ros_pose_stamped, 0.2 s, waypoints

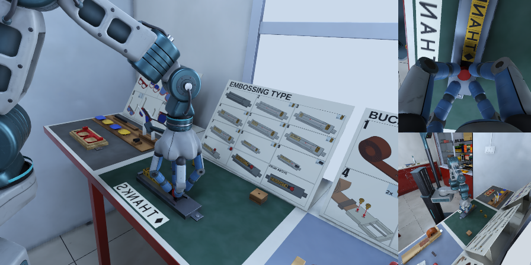R 360 -334 51, 0 0 -100, 19 -98 0, 27, tips 0 -23 157, 23 0 157, 0 23 158, -23 0 157. Base. Camera -135 -365 401, 93 -3 -38, 0 -100 7
pose: {position: {x: 0.3596, y: -0.3343, z: 0.0509}, orientation: {x: 0.995, y: 0.098, z: 0.001, w: 0.001}}
gripper: {position: 0.0270}
thumb: {thumb_x: 0.0000, thumb_y: -0.0228, thumb_z: 0.1571}
index: {index_x: 0.0229, index_y: 0.0000, index_z: 0.1572}
middle: {middle_x: 0.0000, middle_y: 0.0233, middle_z: 0.1580}
ring: {ring_x: -0.0226, ring_y: 0.0000, ring_z: 0.1573}
base: {forward: 0.0000, left: 0.0000, turn_left: 0.000}

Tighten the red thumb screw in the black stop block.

pose: {position: {x: 0.3596, y: -0.3340, z: 0.0418}, orientation: {x: 0.993, y: 0.117, z: 0.001, w: 0.000}}
gripper: {position: 0.0166}
thumb: {thumb_x: 0.0000, thumb_y: -0.0188, thumb_z: 0.1571}
index: {index_x: 0.0171, index_y: 0.0000, index_z: 0.1571}
middle: {middle_x: 0.0000, middle_y: 0.0173, middle_z: 0.1570}
ring: {ring_x: -0.0189, ring_y: 0.0000, ring_z: 0.1575}
base: {forward: -0.0002, left: 0.0000, turn_left: 0.000}
